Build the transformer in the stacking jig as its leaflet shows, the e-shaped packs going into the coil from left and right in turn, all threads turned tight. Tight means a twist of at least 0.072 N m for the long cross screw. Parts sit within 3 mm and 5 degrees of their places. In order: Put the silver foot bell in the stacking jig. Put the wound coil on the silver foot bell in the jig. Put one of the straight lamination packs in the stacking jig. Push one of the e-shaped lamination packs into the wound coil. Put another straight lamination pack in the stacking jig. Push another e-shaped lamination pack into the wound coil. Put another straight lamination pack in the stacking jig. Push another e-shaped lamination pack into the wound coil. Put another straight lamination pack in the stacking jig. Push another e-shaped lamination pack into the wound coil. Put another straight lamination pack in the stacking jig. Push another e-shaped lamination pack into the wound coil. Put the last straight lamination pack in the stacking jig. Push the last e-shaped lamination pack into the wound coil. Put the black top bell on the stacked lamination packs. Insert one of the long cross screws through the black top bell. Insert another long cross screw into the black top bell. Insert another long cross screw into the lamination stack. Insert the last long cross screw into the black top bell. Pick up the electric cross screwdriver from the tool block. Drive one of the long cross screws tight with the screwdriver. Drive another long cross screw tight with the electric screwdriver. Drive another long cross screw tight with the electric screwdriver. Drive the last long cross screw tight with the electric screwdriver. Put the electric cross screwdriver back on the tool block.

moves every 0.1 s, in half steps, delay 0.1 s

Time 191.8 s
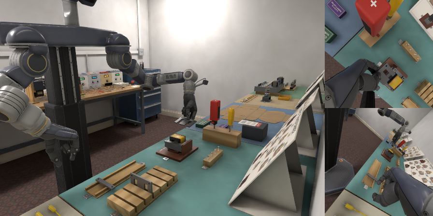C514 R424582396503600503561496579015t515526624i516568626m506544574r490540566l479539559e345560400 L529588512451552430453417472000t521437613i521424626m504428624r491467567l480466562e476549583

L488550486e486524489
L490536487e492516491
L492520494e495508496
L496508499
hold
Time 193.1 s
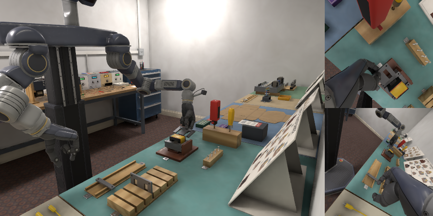C514 R424582396502600503561496579015t515526624i516568626m506544574r490540566l479539559e345560400 L527599510452552429454417470000t521437613i521424626m504428624r491467567l480466562e472555580

L496502489491498498500
L494508475484496498500
L494512472483496499500
L493512477484498501500
L492510481488498503500
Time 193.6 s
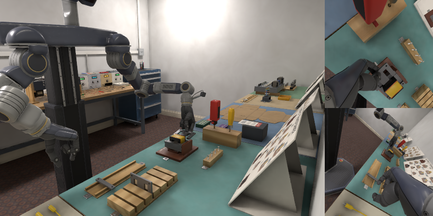C514 R424582396503600503561496579015t515526624i516568626m506544574r490540566l479539559e345560400 L527601504454544423454414478000t521437613i521424626m504428624r491467567l480466562e469559578

L489508484491500505500
L487506485489500507500
L485508483488500509500
L487508485488500509500
L487506487492500507500
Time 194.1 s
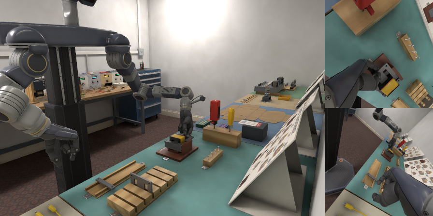C514 R424582396503600503561496579015t515526624i516568626m506544574r490540566l479539559e345560400 L524603500452533419460409487000t521437613i521424626m504428624r491467567l480466562e467563575

hold
hold
Lm501498502
Lm501497503
Lt497499500i500497500m501491501
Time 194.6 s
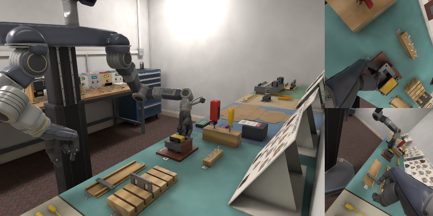C514 R424582396502600503561496579015t515526624i516568626m506544574r490540566l479539559e345560400 L523603499452530418461408489000t522437612i521424626m504428625r491467567l480466562e466565574

L497500498t493509505i500495500m500492499
Lt492511506i500494500m499494498
Lt494512506m499495498
Lt501504503i500501500m499498500
Lt504498500m500500501
